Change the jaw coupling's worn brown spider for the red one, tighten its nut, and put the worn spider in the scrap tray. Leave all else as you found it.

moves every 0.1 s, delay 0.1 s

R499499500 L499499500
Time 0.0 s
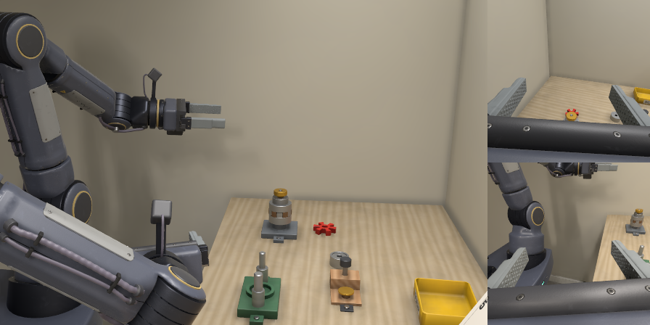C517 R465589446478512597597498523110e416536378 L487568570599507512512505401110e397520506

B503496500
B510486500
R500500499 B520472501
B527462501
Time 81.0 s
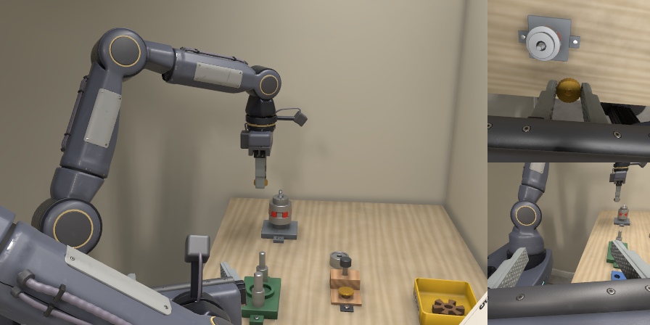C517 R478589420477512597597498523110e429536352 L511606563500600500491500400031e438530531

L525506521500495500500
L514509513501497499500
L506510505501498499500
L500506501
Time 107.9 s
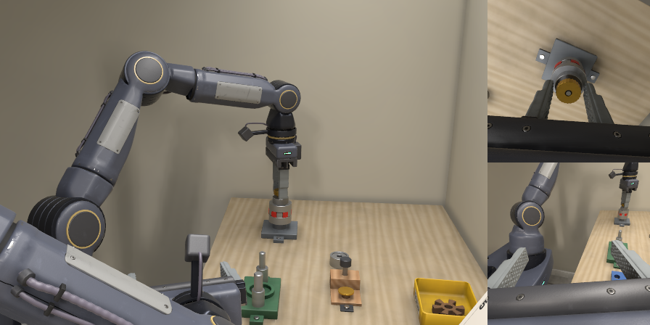C517 R478589421477512597597498523110e429536352 L520616571500600500469500595040e447543546

L499499499500445500500e503498496
L499499500500444500500
L499499500500444500500
L499499499500444499500
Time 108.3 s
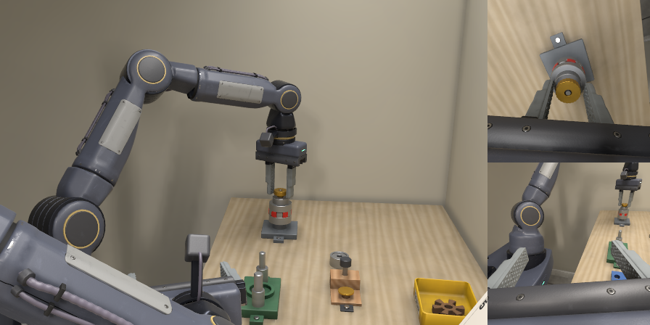C517 R478589421477512597597498523110e429536352 L520616571500600500409500542040e449542544

L499499499500445499500
L499499500500446500500e503499496
L499499500500444500500
L499499500500444500500
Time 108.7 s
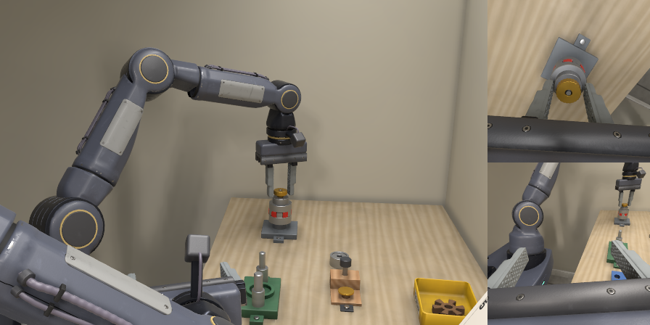C517 R478589420477512597597498523110e429536352 L520616571500600500408500462040e450540541

L499498499500445500500
L499499499500445500500
L499499499500446500460e502499496
L499499500500460500500
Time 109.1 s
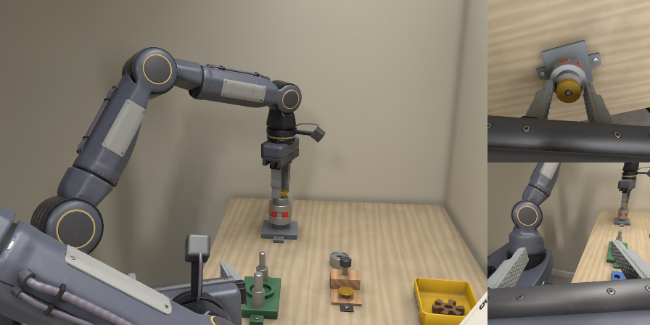C517 R478589420477512597597498523110e429536352 L520616571500600500465500406040e451539538

L499499500500475500500
L499499499500488500500
L499500500501496500500
hold
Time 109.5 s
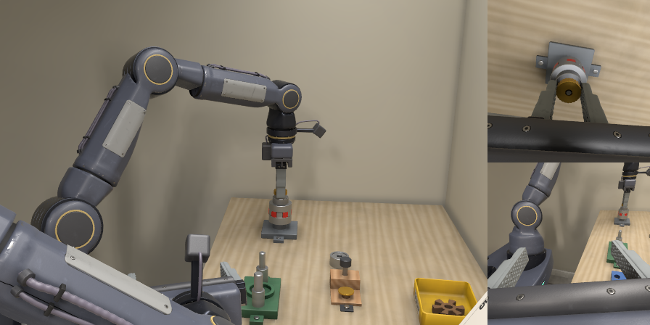C517 R478589421477512597597498523110e428536352 L521616571500600500498500400031e452539537

hold
L499499499500500500500
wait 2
L499500499500522500500
L499500499500545500500
L499500500500554500500
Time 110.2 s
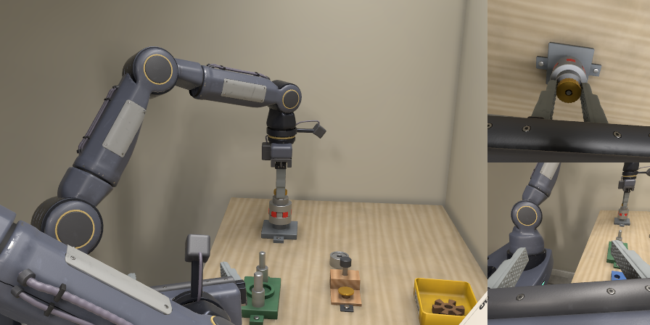C517 R478589421477512597597498523110e429536352 L521616571500600500486500401031e452539537

L499500500500553500500
L499500500500553500500e496503508
L499500500500554500500
L499500499500555500500
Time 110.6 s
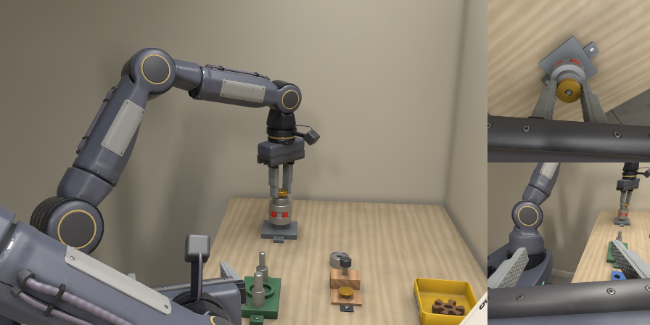C517 R478589420477512597597498523110e429536352 L521616571500600500419500441031e450540540

L499500499500553500500
L499500499500554500500
L499500499500555500500
L499500500500553500500e497505508
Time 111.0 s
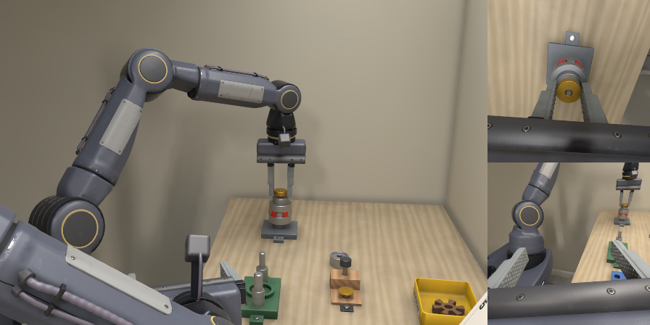C517 R478589421477512597597498523110e429536352 L520616571500600500402500518031e449541542

L499500500500553500500
L499500500500554500500
L499500499500555500500
L499500499500555500500
